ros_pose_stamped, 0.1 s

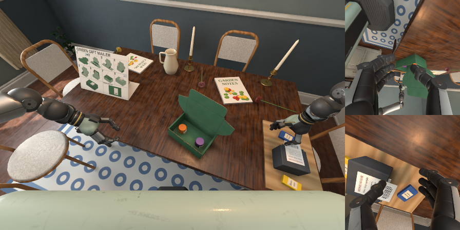R 428 -567 883, 0 0 -100, 99 17 0, 73, tips 0 -46 145, 23 44 147, 0 44 146, -23 45 147. L 400 267 951, -2 -64 -77, 100 -2 -1, 34, tips 0 27 145, 23 -24 146, 0 -25 147, -23 -25 147. Base. Head 0 55. Camera 126 -1 1498, 57 0 -82, 0 -100 0
right_pose: {position: {x: 0.4281, y: -0.5667, z: 0.8825}, orientation: {x: -0.644, y: -0.765, z: -0.001, w: 0.000}}
right_gripper: {position: 0.0729}
right_thumb: {thumb_x: 0.0000, thumb_y: -0.0464, thumb_z: 0.1448}
right_index: {index_x: 0.0230, index_y: 0.0444, index_z: 0.1465}
right_middle: {middle_x: 0.0000, middle_y: 0.0443, middle_z: 0.1463}
right_ring: {ring_x: -0.0230, ring_y: 0.0446, ring_z: 0.1465}
left_pose: {position: {x: 0.4004, y: 0.2671, z: 0.9510}, orientation: {x: 0.671, y: 0.659, z: -0.244, w: 0.236}}
left_gripper: {position: 0.0337}
left_thumb: {thumb_x: 0.0000, thumb_y: 0.0267, thumb_z: 0.1448}
left_index: {index_x: 0.0230, index_y: -0.0245, index_z: 0.1464}
left_middle: {middle_x: 0.0000, middle_y: -0.0247, middle_z: 0.1465}
left_ring: {ring_x: -0.0230, ring_y: -0.0246, ring_z: 0.1467}
base: {forward: 0.0000, left: 0.0000, turn_left: 0.000}
head: {pan: 0.001, tilt: 0.960}

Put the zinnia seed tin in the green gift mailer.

right_pose: {position: {x: 0.4351, y: -0.5882, z: 0.8828}, orientation: {x: -0.696, y: -0.718, z: 0.002, w: -0.002}}
right_gripper: {position: 0.0736}
right_thumb: {thumb_x: 0.0000, thumb_y: -0.0467, thumb_z: 0.1452}
right_index: {index_x: 0.0230, index_y: 0.0446, index_z: 0.1465}
right_middle: {middle_x: 0.0000, middle_y: 0.0446, middle_z: 0.1463}
right_ring: {ring_x: -0.0230, ring_y: 0.0450, ring_z: 0.1465}
left_pose: {position: {x: 0.4006, y: 0.2672, z: 0.9508}, orientation: {x: 0.671, y: 0.659, z: -0.244, w: 0.235}}
left_thumb: {thumb_x: 0.0000, thumb_y: 0.0261, thumb_z: 0.1450}
left_index: {index_x: 0.0230, index_y: -0.0248, index_z: 0.1466}
left_middle: {middle_x: 0.0000, middle_y: -0.0248, middle_z: 0.1466}
left_ring: {ring_x: -0.0230, ring_y: -0.0243, ring_z: 0.1468}
head: {pan: 0.002, tilt: 0.959}
